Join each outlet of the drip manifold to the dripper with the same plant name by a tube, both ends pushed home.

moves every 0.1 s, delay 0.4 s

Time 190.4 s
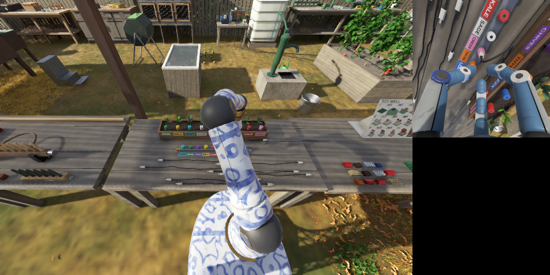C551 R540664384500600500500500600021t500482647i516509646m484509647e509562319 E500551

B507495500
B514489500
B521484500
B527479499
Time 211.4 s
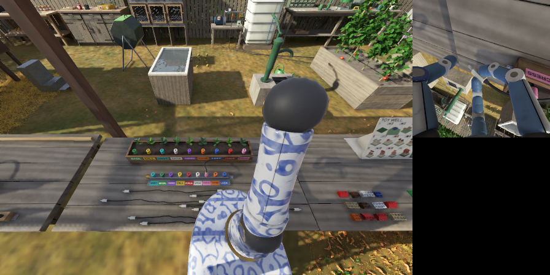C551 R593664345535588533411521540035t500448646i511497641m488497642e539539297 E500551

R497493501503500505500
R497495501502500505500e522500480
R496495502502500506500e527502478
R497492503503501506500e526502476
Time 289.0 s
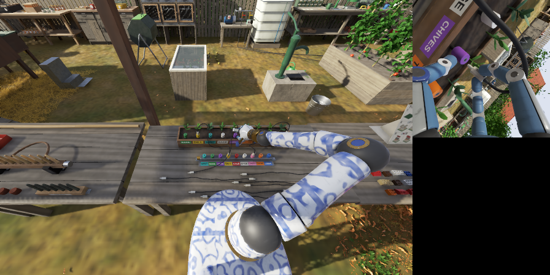C551 R551667399467558574479419554035t500447647i512497642m489498641e606580298 E500551

R500503501
R500504502
R500505503
R500505501
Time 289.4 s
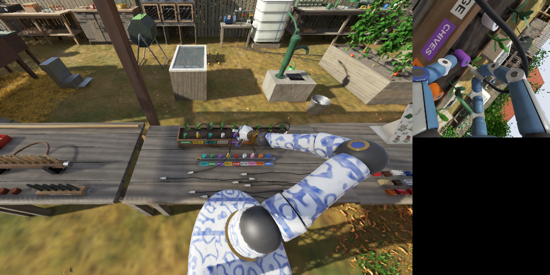C551 R550668399466557575480418553035t500447647i512497642m489498641e607583298 E500551

R500504499
R501505498
R501506499
R501506499
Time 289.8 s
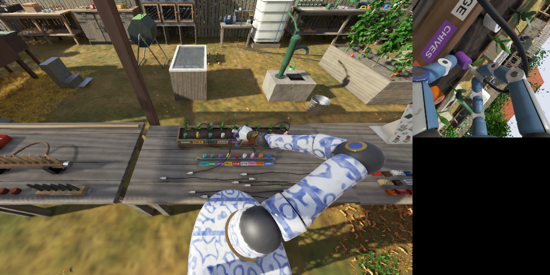C551 R550670400466557575480418553035t500447647i512497642m489498641e608585299 E500551

R500506499
R500505500
R500503501
hold
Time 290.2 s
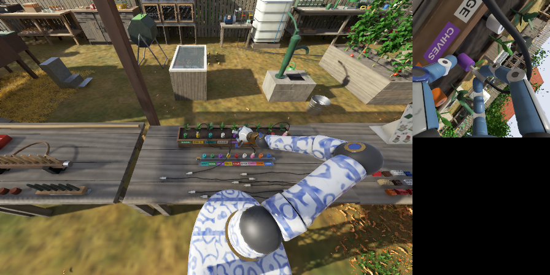C551 R550671399466556575480417553035t500447647i512499642m489500641e608586299 E500551

Rt500499500
Rt500498500
hold
Rt500503500i501507503m498507503
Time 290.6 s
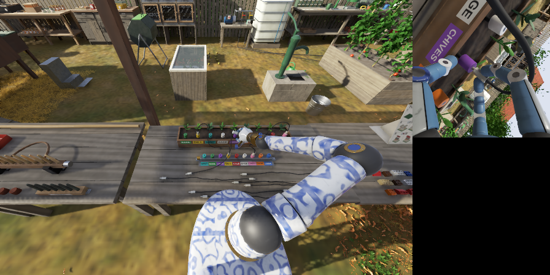C551 R551672399466556575480417553034t500448647i512501642m489501641e609587299 E500551

R500501501499499499500t500508500i504509504m494509505
R500501501496498498500t500512500
R499499501489496493500t500512500
R499497500482493488500t500512500i501502501
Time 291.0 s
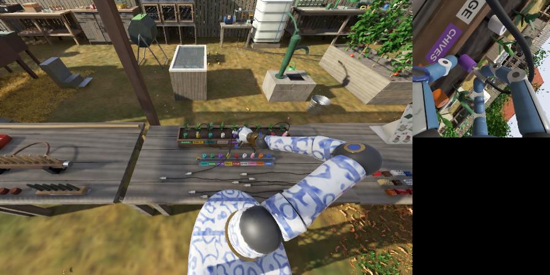C551 R551672399466556575480417553034t500448647i512500642m489501641e609587299 E500551

R499493500475490483500t500512500i501501501
R499488501470488479500t500510500i509505501m492505501
R497482505468487477500t500506500m492505500e398468535
R496481507468488477500i507504500m493504500
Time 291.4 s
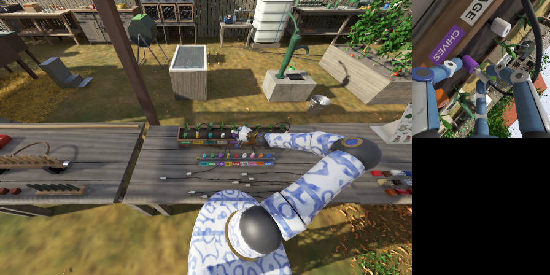C551 R550673399466564569475423558036t500459647i516509646m484509646e603579302 E500551

R498487505472490479500
R498492504479492483500
R498496503488496490500
R499499501
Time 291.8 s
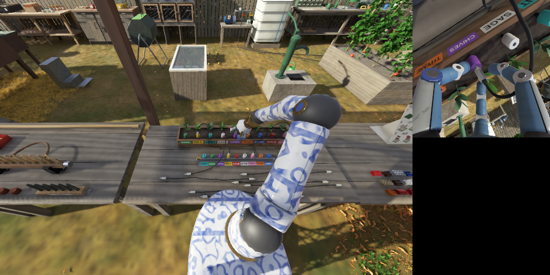C551 R551670398479592532446461575036t500471647i521512647m479512647e566558317 E500551

R500500499499500499500
hold
R500500500
hold
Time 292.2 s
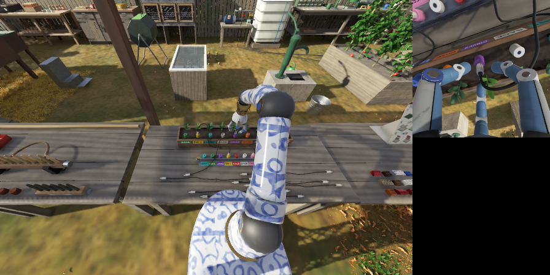C551 R550667399499600501433499574041t500472647i524514647m475514647e550564327 E500551

hold
hold
hold
hold
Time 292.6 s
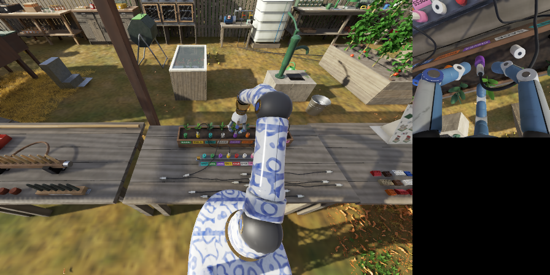C551 R550667399500600500433500574041t500472647i524514647m475514647e549564327 E500551

hold
hold
hold
hold
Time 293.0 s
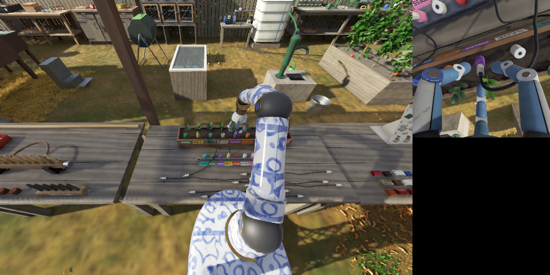C551 R550667399500600500433500574041t500472647i524514647m475514647e549564327 E500551

hold
R501501500t500502500i498499500m502499500
R502501500t500505500i495497500m504498500
R502501500t500505500
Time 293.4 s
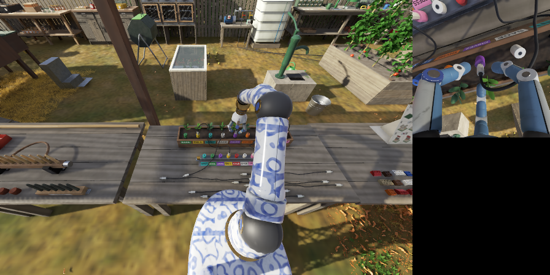C551 R550667399500600500433500574041t500472647i524514647m475514647e549564327 E500551

R501501500t500505500i495497500m504498500
Rt500505500i495497500m504497500
Rt500505500i495497500m504497500
R500500500t500505500i495497500m504497500
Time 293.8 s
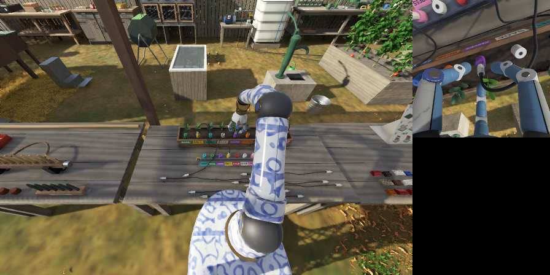C551 R551667399500600500433500574038t500473647i523513647m477514647e549564327 E500551

Rt500505500i495497500m504498500
Rt500505500i495497500m504498500
R500500500t500505500i495497500m504498500
Rt500505500i494497500m504498500
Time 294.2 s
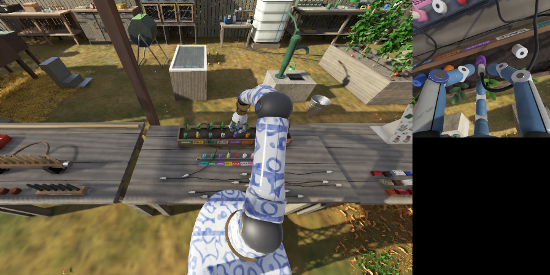C551 R551667399500600500433500574025t500480647i517510647m481511647e549565327 E500551

Rt500505500i494497500m505497500
R500501500t500505500i494497499m505497500
Rt500505500i499499499m505497500
R501502499t500502500i497499499m502499499
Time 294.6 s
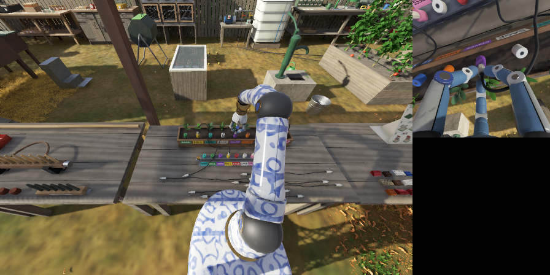C551 R551667399500600500433500574015t500485647i513507647m485509647e549565328 E500551

R501503499t500507497i490494495m509495495
R501504499i489494495m509495495
R501506500
R501508500
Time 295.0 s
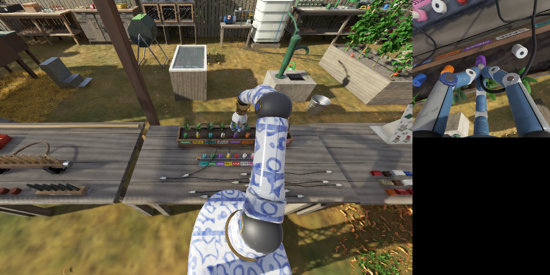C551 R551667399500600500433500574005t500491647i508504648m489506648e549565328 E500551

R500509500t500506497
R500510500
R501512500
R501513499
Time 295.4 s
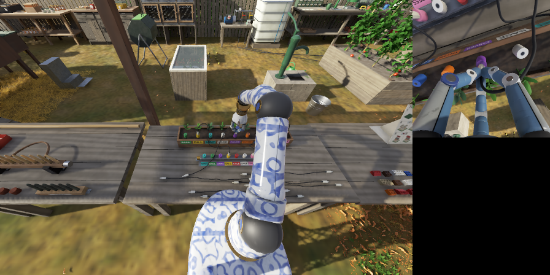C551 R551668399500600501433499574003t500492647i507504647m489506647e550565328 E500551

R501514499
R501514500
hold
hold
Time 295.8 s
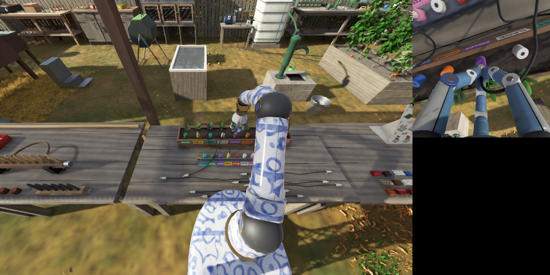C551 R551668399500600501433499574003t500492647i507503647m489506647e550565329 E500551

hold
R501508500t500505497i492496496m508496496
R501506500t500500499i498500498m503499498
R501504501t500494499i505504499m498502499
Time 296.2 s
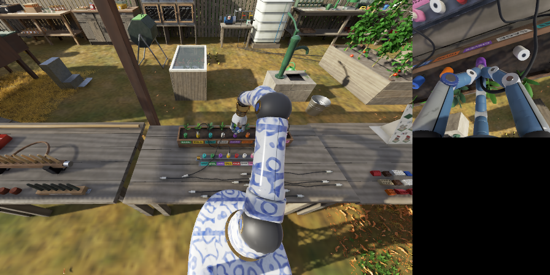C551 R551669399500600501433499574003t500492647i507503647m489505647e550566329 E500551

R501500500t500492500i507505500m497503500
R501492500t500492500i507505500m496503500
R500482500i506505501m496502501
R500472500t500499500i502502500m498501500
R498466498499501500500
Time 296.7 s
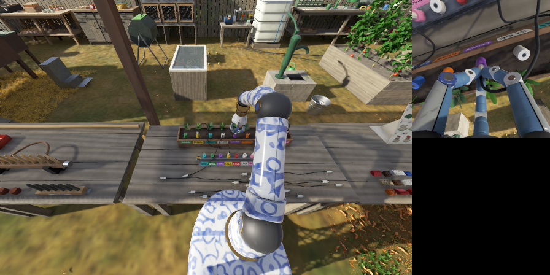C551 R551669399500600500433500574005t500490646i508504646m489506646e550565328 E500551

R488470490495508502500m501500500
R478477481491516504500i499499500
R473485477489521504500
R471492476488522504500
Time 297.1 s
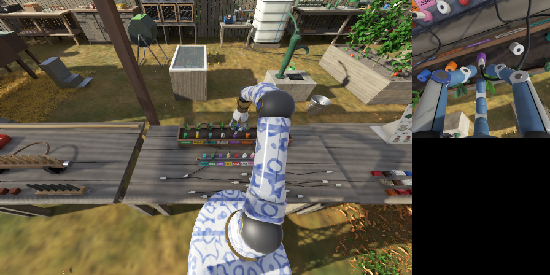C551 R551661399500600500433500574019t500483646i515509646m485508646e549562326 E500551

R471495475488522505500
R471495475488522505500
R471496474487522504500
R470499474487522504500
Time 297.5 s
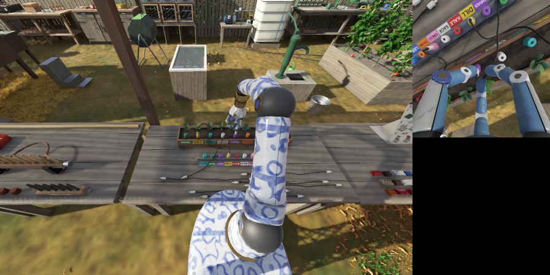C551 R542652390494599489452507588017t500483646i515508646m486508646e546558322 E500551

R469500474487523505500
R469500473487524505500
R469501472486525504500
R469501472486526503500
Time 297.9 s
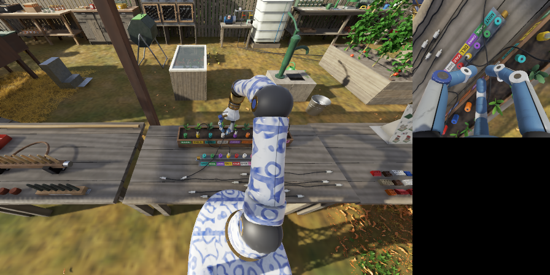C551 R528650379482595475482522596017t500483646i514508646m486508646e543556321 E500551

R469503472485527503500
R469507472485528504500
R468518471485530504500
R468530471485531503500
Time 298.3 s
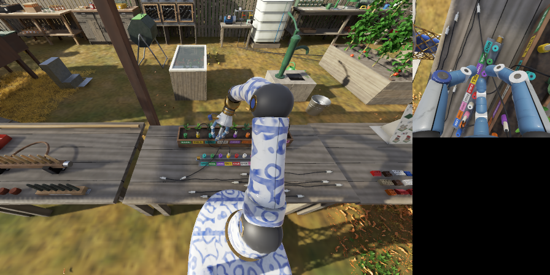C551 R515650367467588467515540591017t500483646i514508646m486508646e541553318 E500551

R468540471486532502500
R468547471486532502500
R470549472487529502500
R473549475489525501500
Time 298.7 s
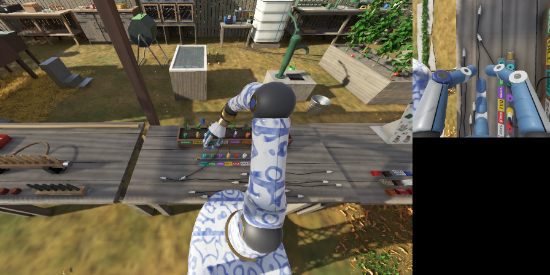C551 R500655355449579467547559566017t500483646i514508646m486508646e540551315 E500551

R481542484494515500500
R489532492
R495517497
R498506499
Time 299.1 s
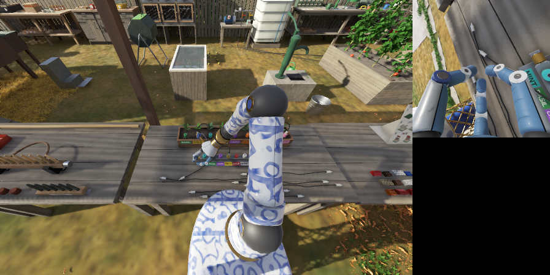C551 R488671345435572476565569532017t500483646i514508646m486508646e539555321 E500551

hold
hold
R490502496500496499500
R479505491501492499500
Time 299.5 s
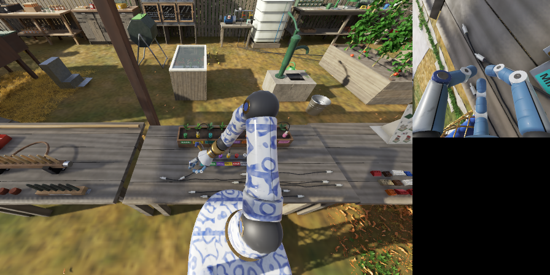C551 R482685340432571480568571519017t500483646i514508646m486508646e540564328 E500551

R470510488501489498500
R467515487501488497500
R473523489501492498500
R483529492
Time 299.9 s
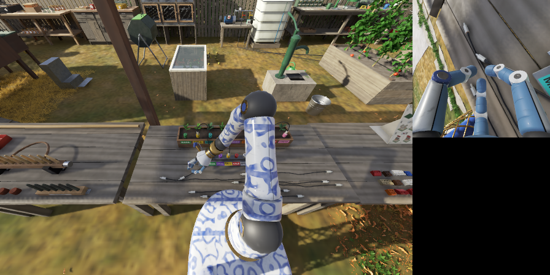C551 R480685340433571479568570521017t500483646i514508646m486508646e538565328 E500551

R492526496
R496520498
R498513499
R500507499
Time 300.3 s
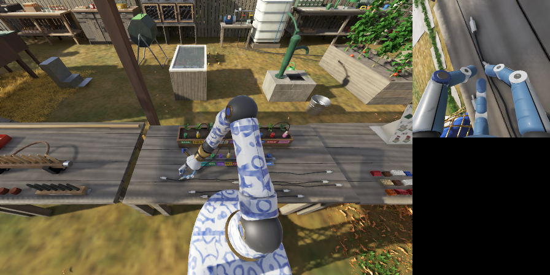C551 R467694334439573470566568532017t500483646i514508646m486508646e529570332 E500551

R500503500500500500500
R500501500m499501501
Rm499502501
Ri500501500
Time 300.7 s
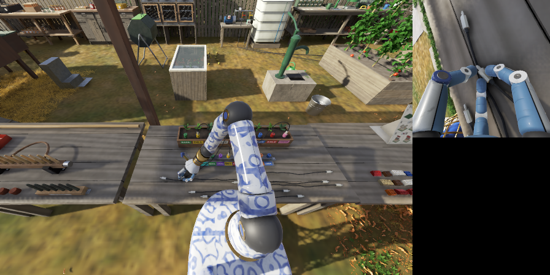C551 R465702333439573471566568532016t500483646i514508646m486508646e527579336 E500551

Rm498503502
Rm498504502
R500501500
R500502499m497505502
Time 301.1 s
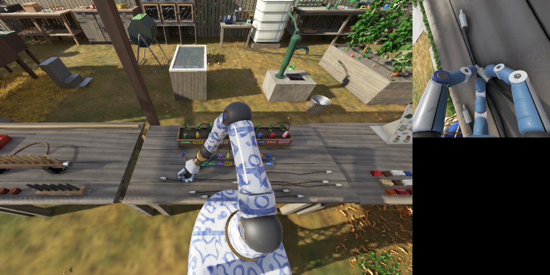C551 R465702333439573470566568532016t500483646i514508646m487506645e527579336 E500551

hold
Rm496506503
R499502500i499500500m496507503
hold
Rm495508504
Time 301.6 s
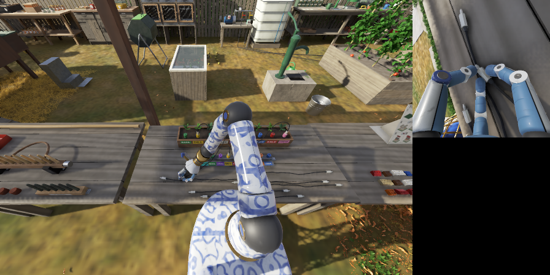C551 R465702333439573470566568532016t500483646i515508647m487506645e527580336 E500551

Rt500488500i500501500m510496497
Rt500470501m524488482
Rt500470501i482490490m525489482
Rt500475500i480490489m525491480
R500500500m526497479
Rm521498478
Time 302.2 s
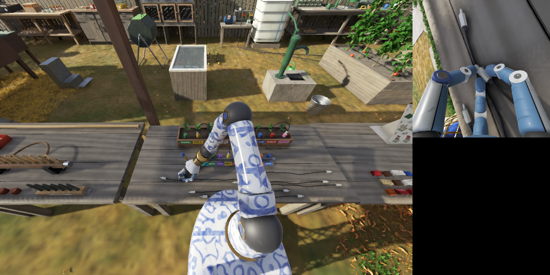C551 R465702333439573470566568532017t500482646i515508647m488505645e527580337 E500551

Rm504500492
Ri496498497m495500502
Rm491501507
Rt500503499m493501507
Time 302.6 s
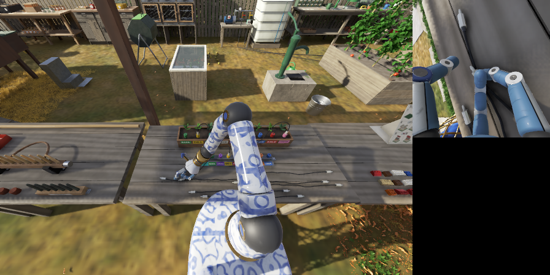C551 R465703333439573470566568532030t500449647i502501640m513493626e528580337 E500551

Rt500506498
Rt500507497
Rm497502503
Rt500488502i517509509m477513522
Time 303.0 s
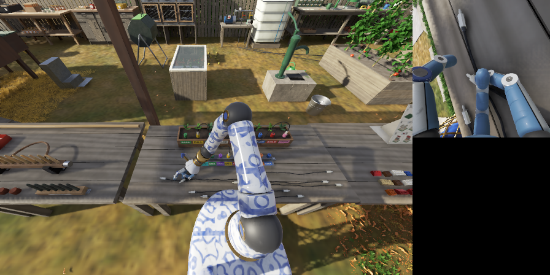C551 R465703333439573471566568532034t500447647i497498637m517492619e528580337 E500551

Rt500479502i520511509m469518526
Rt500486502i517509508
Rt500494500
Rt500499500
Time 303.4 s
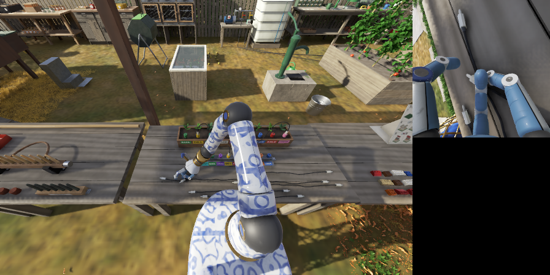C551 R465703333439573471566568532028t500454644i497499637m514491620e528580337 E500551

hold
Rt500501500
Rt500505500
Rt500510500
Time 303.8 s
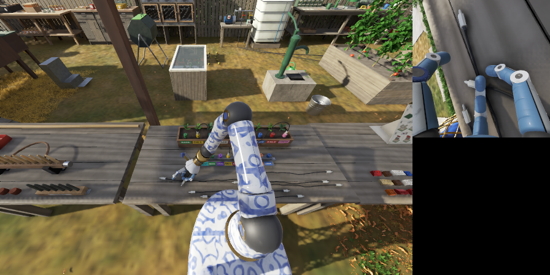C551 R465702333439573471566568532042t500437647i515509646m493502641e528580336 E500551

Rt500514500
Rt500514499
Rt500512499
Rt500512500
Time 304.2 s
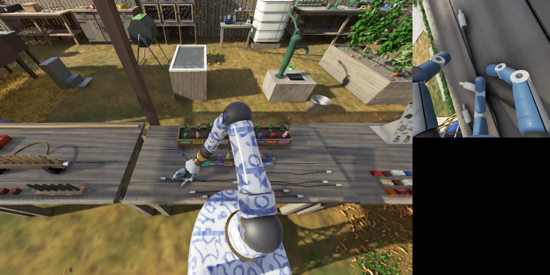C551 R465702333439573470566568532046t500438647i516508646m488505644e527580336 E500551

Rt500512500
Rt500511500
Rt500512500
Rt500511500
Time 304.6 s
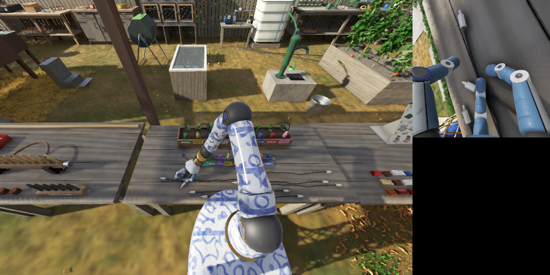C551 R465702333439573470566568532036t500454646i516508646m487506644e527580336 E500551

Rt500511500
Rt500503499i494497498m503500500
Rt500514494i478488488m518491490
Rt500523487i467482476m530484478
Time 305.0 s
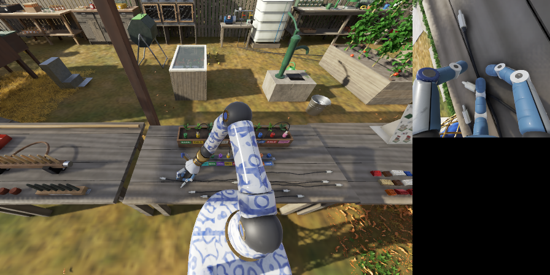C551 R465702333439573470566568532027t500468646i516508646m487506644e527580336 E500551

Rt500521489i473485480m526486481
Rt500494505i512510506m488510506
hold
hold
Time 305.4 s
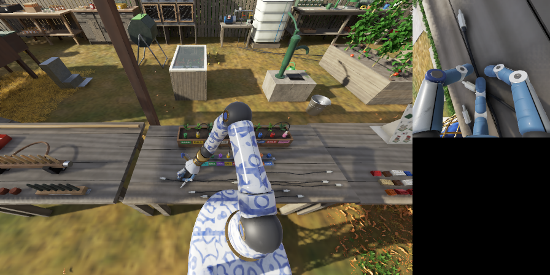C551 R465702333439573470566568532013t500478645i510505644m491504643e527580337 E500551

Rm490511504
Rm491510504
Rm491511504
Rm491511504
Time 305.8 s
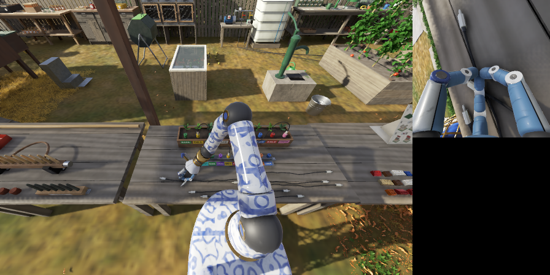C551 R465703333439573470566568532003t500486643i507502643m493500642e528580337 E500551

Rm492511504
Ri501502500m492511504
Ri501501500m492511503
Rm492511503
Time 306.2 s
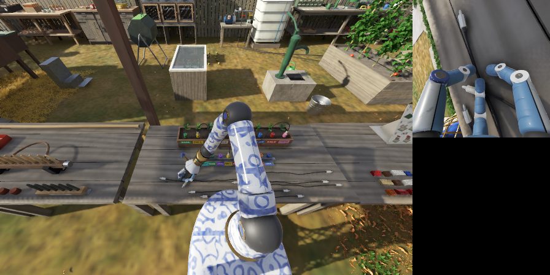C551 R465702333439573470566568532019t500481646i516509647m486506645e527580336 E500551

Rm492511503
Rm492511503
R500501499
R500499499m492512503
